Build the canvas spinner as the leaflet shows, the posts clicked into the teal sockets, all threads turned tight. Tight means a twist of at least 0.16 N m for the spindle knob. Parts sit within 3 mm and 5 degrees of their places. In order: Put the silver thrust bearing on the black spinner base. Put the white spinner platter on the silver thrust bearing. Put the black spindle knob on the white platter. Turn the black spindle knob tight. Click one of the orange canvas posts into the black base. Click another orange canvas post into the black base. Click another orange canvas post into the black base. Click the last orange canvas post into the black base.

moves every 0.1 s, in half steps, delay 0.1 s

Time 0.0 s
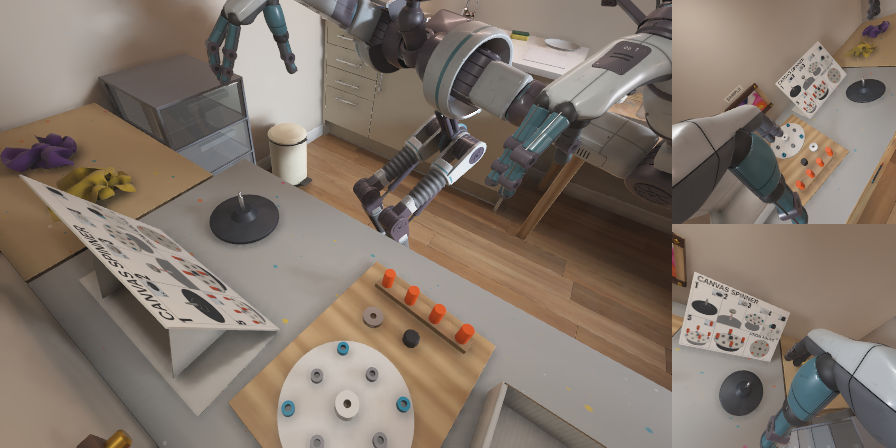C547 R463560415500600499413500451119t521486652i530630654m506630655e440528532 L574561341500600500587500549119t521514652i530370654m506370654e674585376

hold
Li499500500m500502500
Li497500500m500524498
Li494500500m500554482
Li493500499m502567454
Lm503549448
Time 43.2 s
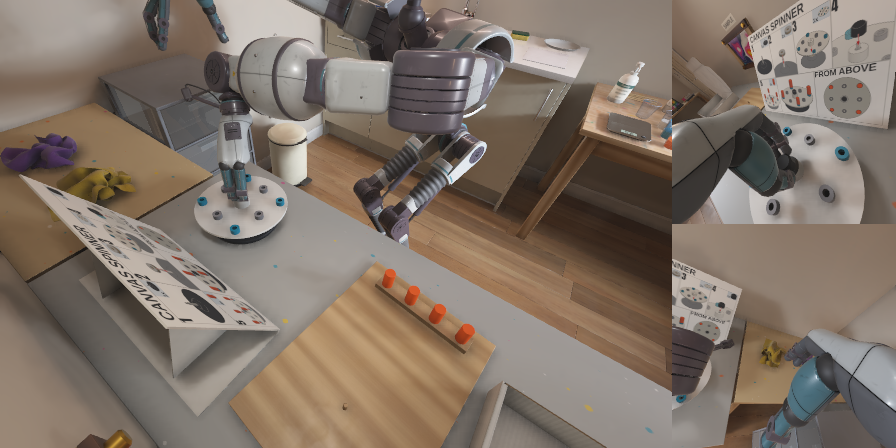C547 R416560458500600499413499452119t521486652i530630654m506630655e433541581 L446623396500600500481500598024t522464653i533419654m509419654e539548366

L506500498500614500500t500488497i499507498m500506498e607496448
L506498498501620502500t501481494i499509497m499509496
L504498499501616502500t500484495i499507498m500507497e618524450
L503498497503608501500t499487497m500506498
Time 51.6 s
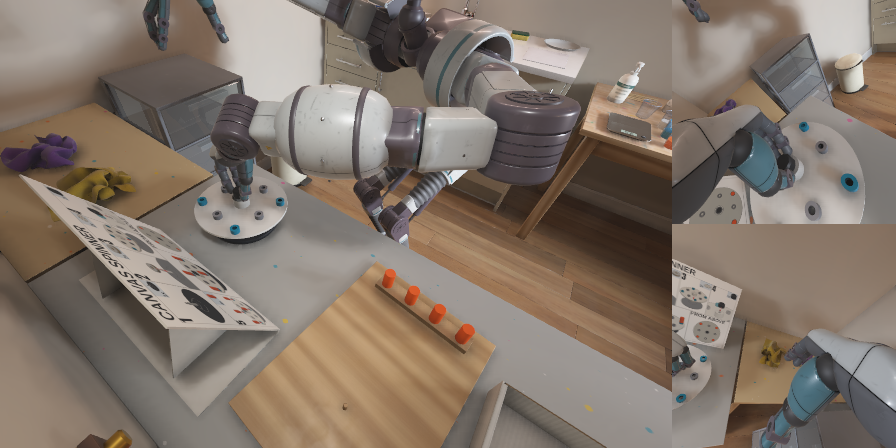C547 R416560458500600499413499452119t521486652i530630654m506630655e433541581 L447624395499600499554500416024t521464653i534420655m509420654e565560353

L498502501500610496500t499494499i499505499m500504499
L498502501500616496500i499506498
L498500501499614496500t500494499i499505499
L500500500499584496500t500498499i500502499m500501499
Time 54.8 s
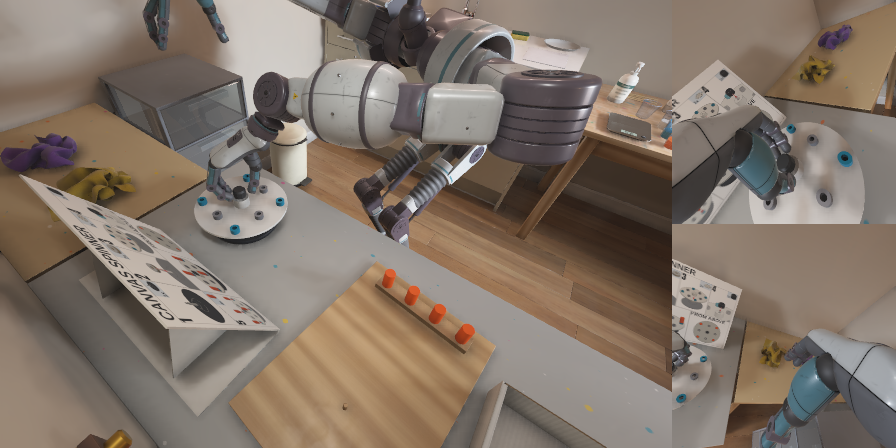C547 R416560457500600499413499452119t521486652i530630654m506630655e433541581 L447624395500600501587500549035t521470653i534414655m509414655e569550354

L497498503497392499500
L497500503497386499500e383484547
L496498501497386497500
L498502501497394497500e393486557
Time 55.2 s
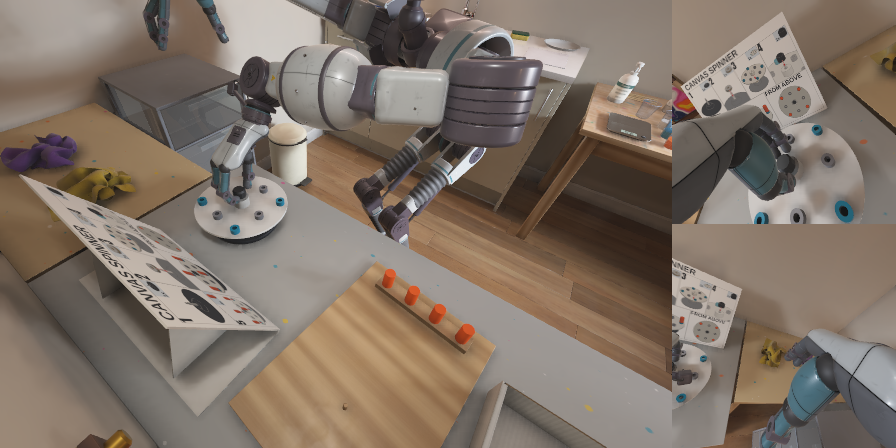C547 R416560458500600499412499452119t521486652i530630654m506630655e433541581 L447624395498600501527499596035t521470653i534414655m509414655e547547362

L498498501497420497500t501497500i500504500m500504500
L501498502497460497500t501496500i500506500m500505500
Lm500505500
L502500499t500497500i500503500m500503500
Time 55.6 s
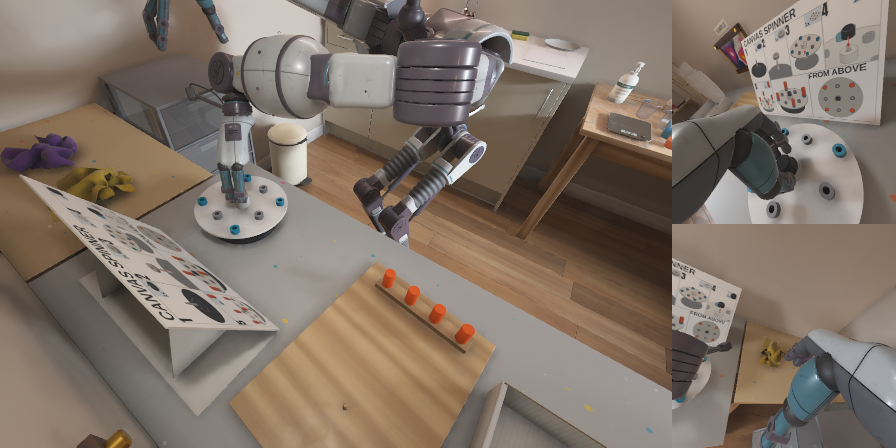C547 R416561458500600499413499452119t521486652i530630654m506630655e433541581 L447624395499600500481500598028t521467653i534418655m509418655e538545368

Li500502500
Lt501490498i499505498m500505498
Lt501482495i498509497m499509496
Lt502480494i498510497m499510496
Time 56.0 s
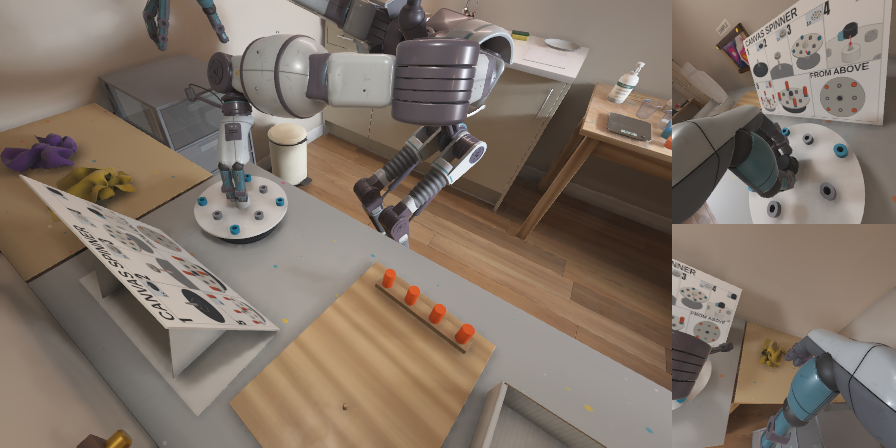C547 R416560458500600499413499452119t521486652i530630654m506630655e433541581 L447624395500600499481501598024t522465653i534421654m509420654e537545368

L500500500500524500500
L502500499500570500500e558500468
L502500499502604499500
L503500497503614501500t501483496
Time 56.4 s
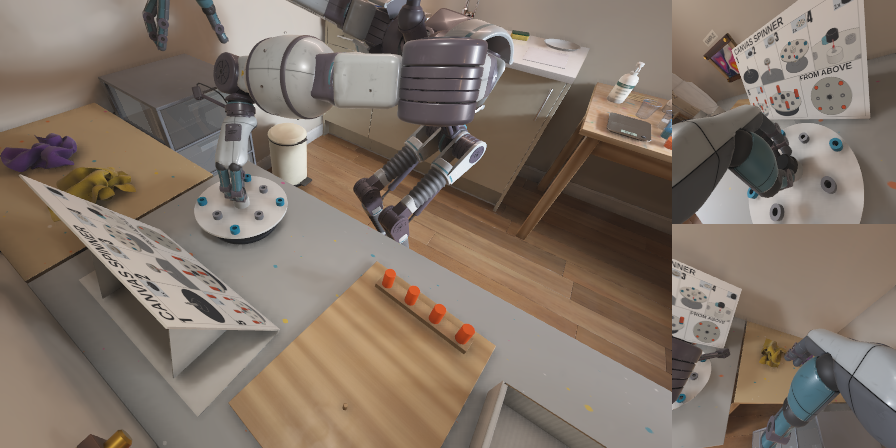C547 R416561458500600499413499452119t521486652i530630654m506630655e433541581 L447624395501600499513501599022t522463652i533421654m508421654e547545363

L503500497503612501500t501484496m500508497e615518449
L504500499503608501500t500485496i499508498
L502500499503600501500t500487496i500506498m500506498
L502500499503588503500t499489498i500505499m500505499e576502480
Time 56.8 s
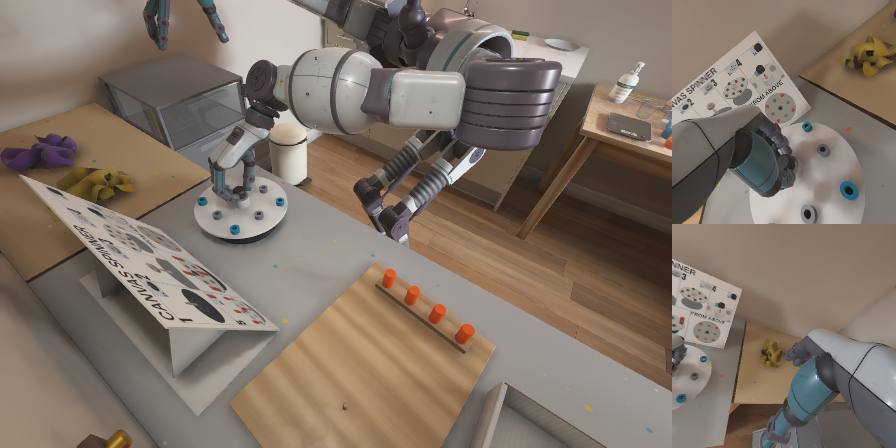C547 R416560458500600499413499452119t521486652i530630654m506630655e433541581 L447624395501600499580500560022t522464653i533421654m509421654e568548354

L501500497503578503500t499491498e554468497
L501500497503572501500m500505499e537462503
L501500497503566501500t499493498i499504499m500504498e524478502
L501500497503562501500t499496499i499503499m500503499
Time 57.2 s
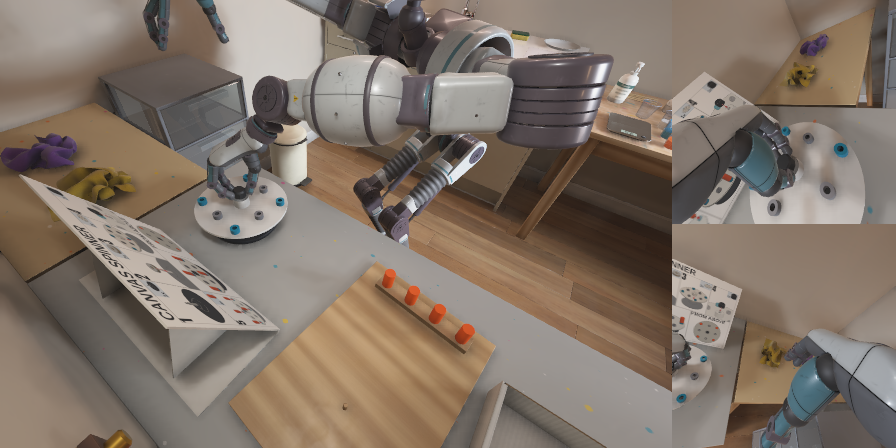C547 R416560458500600499413499452119t521486652i530630654m506630655e433541581 L447624395501600498600500508023t522464653i534421654m509420655e576542354

L501500497503560501500t499497499i499502499m500502499
L499500498502560499500t499498499
L499500498504560499500t499497499m500503499
L499500498504562499500t499493498i500505499m500505498
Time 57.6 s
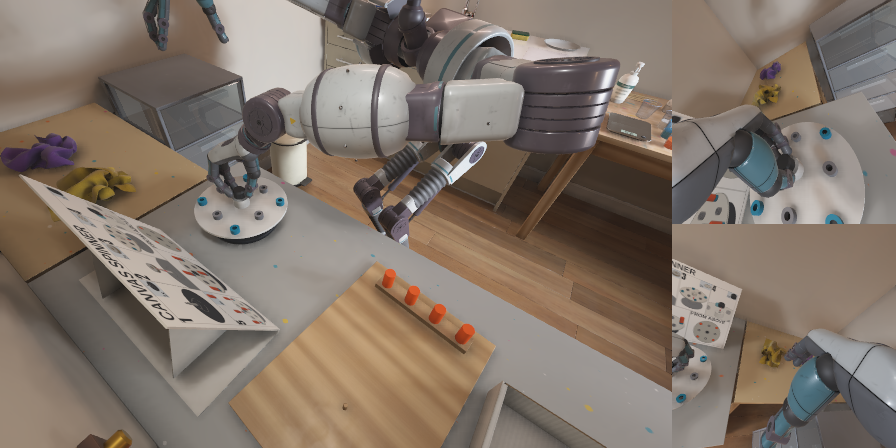C547 R416560458500600499413499452119t521486652i530630654m506630655e433541581 L447624395500600498593500464024t521465653i533420654m509420654e576548353

L499500498502562499500t500488497i499507499m500507498
L499500498502566499500t500484496i499509498m500509497
L499500498501578497500e446552503
L499500498501586497500t500487497i499508498m499508497
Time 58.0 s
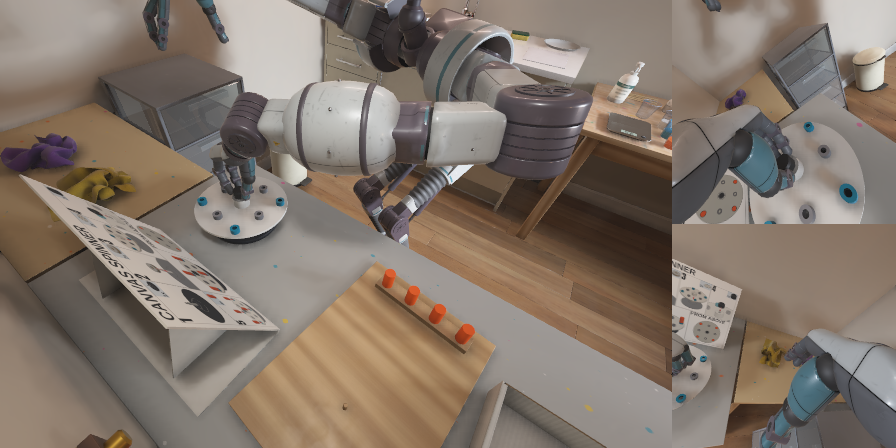C547 R416560458500600499413499452119t521486652i530630654m506630655e433541581 L447624395499600499567500426022t522463653i534421655m509420654e569558352

L497500499501598497500t500490498i499506499m499506498
L497500499501608497500t499493498i499505498m500505498
L497500499500616496500t499495499i499504499m500504499
L496500501499614496500t499497499i500503499m500503499
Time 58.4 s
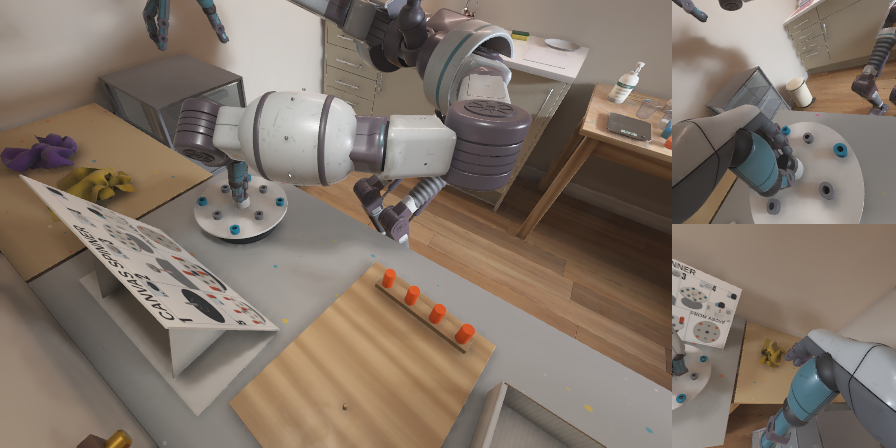C547 R416560458500600499413499452119t521486652i530630654m506630655e433541581 L447624395499600500501500400023t521464653i534421655m509420655e549563358

L496500501499584496500t500499500i500501500m500502500
L498500501499546496500t500499500i500500501m499500500
L500500500499518496500t499500500i500499500m500499500
L500500500499506498500t500500499
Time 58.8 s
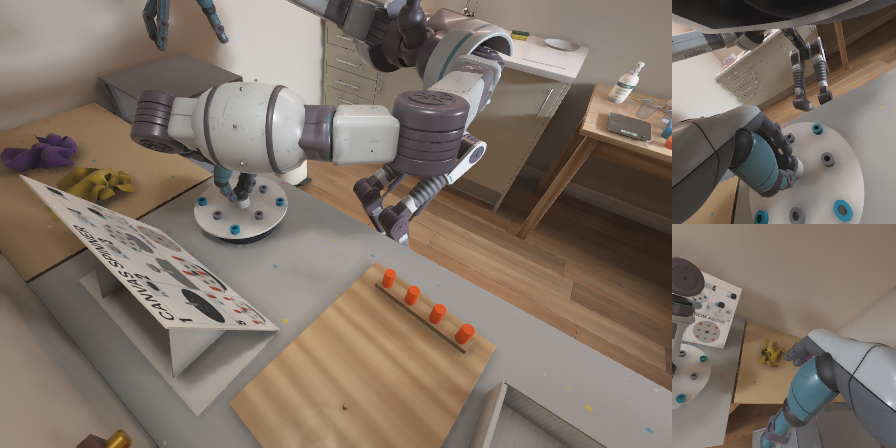C547 R416560458500600499413499452119t521486652i530630654m506630655e433541581 L446624395499600500451500413025t522465653i534419656m508419655e537563364

L500500500t500501500i500499500m500499500
Lt500502500i500498500m500497500
Lt500505500i499494499m500495499
Lt500504500i500495499
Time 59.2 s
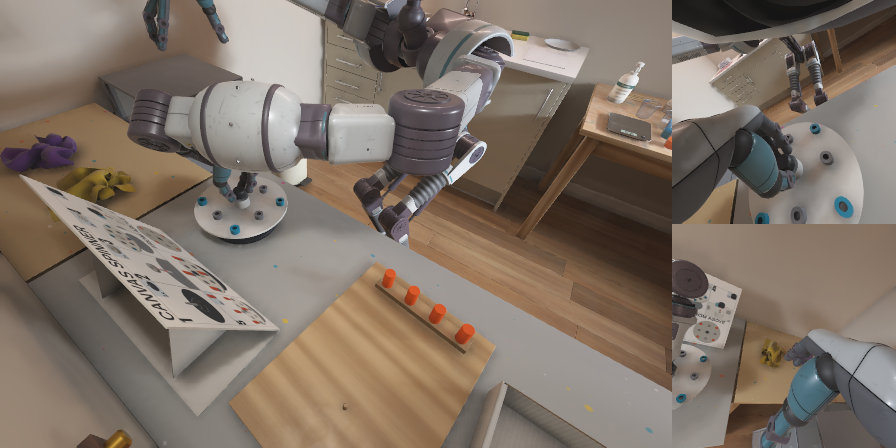C547 R416560458500600499413499452119t521486652i530630654m506630655e433541581 L447624395500600500450500413028t522466653i534418655m508417655e537563364

Li500497500m500498500
L500500500500474500500
L500502500500428500500e566506465
L504500499500394500500
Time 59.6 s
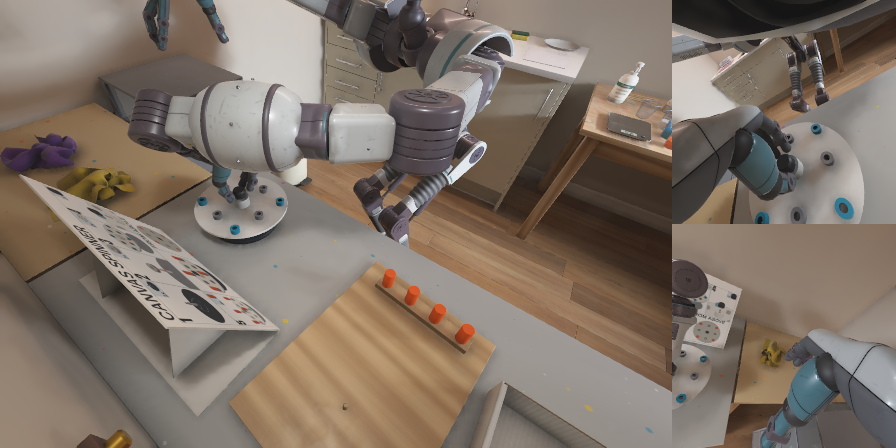C547 R416561458500600499413499452119t521486652i530630654m506630655e433541581 L446624395500600500462500407035t521470653i534414655m509414654e542563361

L506498498501380502500
L506498498501384502500
L503498501501398504500
L501498502501408504500e584476480
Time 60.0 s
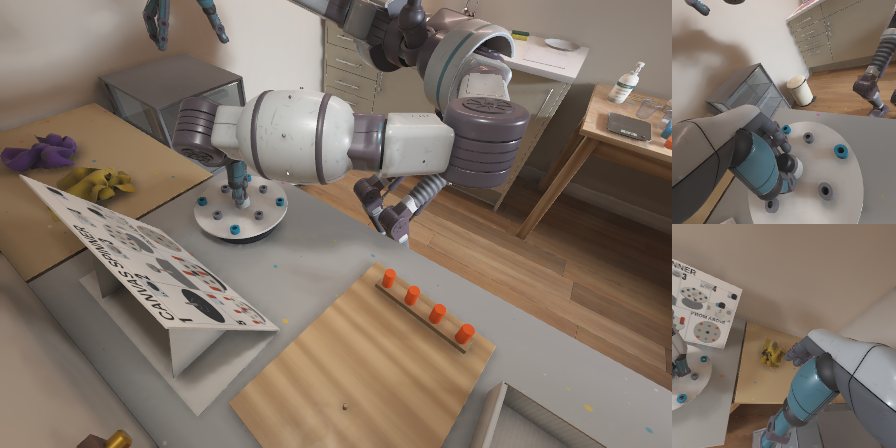C547 R417560457500600499413499452119t521486652i530630654m506630655e433541581 L447624394502600499542498409035t521470653i534414655m508414655e564558353

L501498502501418504500
L503498501501428504500
L503498501501436504500
L503498501501438504500
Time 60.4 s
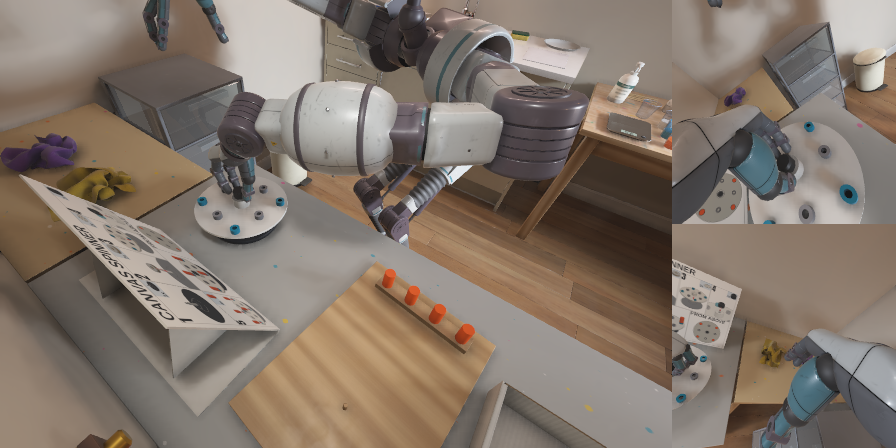C547 R416560458500600499413499452119t521486652i530630654m506630655e433541581 L447624395501600500584499446035t521470653i534414655m508414655e575550352

L500500500501438502500
L501500502499440503500e506446515
L501500502498442501500e499460513
L501500502498442501500e494498502
